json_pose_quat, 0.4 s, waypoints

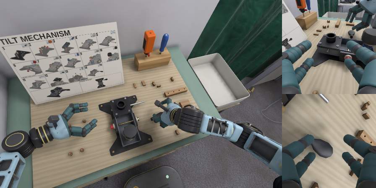R 437 -54 76, 50 0 -87, 57 -75 33, 50, tips 19 -33 131, 19 33 131, -19 33 131, -19 -34 131. L 492 247 125, 24 -94 -22, -97 -25 -1, 59, tips 19 38 131, 19 -38 131, -19 -37 132, -19 38 131. Base. Camera 253 182 692, 42 -25 -87, -33 -94 11
{"right": {"position": [0.437, -0.054, 0.076], "rotation": [0.092, 0.905, 0.340, 0.240], "gripper": 0.050, "thumb": [0.019, -0.033, 0.131], "index": [0.019, 0.033, 0.131], "middle": [-0.019, 0.033, 0.131], "ring": [-0.019, -0.034, 0.131]}, "left": {"position": [0.492, 0.247, 0.125], "rotation": [0.380, 0.616, -0.481, 0.495], "gripper": 0.059, "thumb": [0.019, 0.038, 0.131], "index": [0.019, -0.038, 0.131], "middle": [-0.019, -0.037, 0.132], "ring": [-0.019, 0.038, 0.131]}, "base": [0.000, 0.000, 0.000]}

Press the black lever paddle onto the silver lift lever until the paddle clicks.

{"right": {"position": [0.434, -0.057, 0.065], "rotation": [0.052, 0.808, 0.582, 0.077], "gripper": 0.053, "thumb": [0.019, -0.034, 0.131], "index": [0.019, 0.035, 0.131], "middle": [-0.019, 0.035, 0.131], "ring": [-0.019, -0.035, 0.131]}, "left": {"gripper": 0.060, "middle": [-0.019, -0.038, 0.132], "ring": [-0.019, 0.038, 0.132]}}
